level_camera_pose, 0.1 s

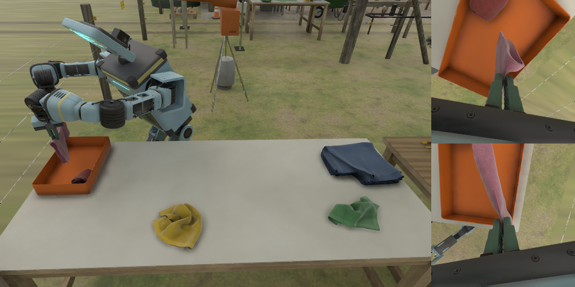R -791 707 1190, 6 98 -17, -92 -1 -38, 4. L -724 711 1026, -7 98 17, -92 0 -39, 6. Base. Camera 931, 1 58 81, 100 -1 0
R302677548506598483408499462004 L319678507493598517408500461006 B500500500

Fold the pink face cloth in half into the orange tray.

R303678547504598482403499476000 L313679504495599516403499476003
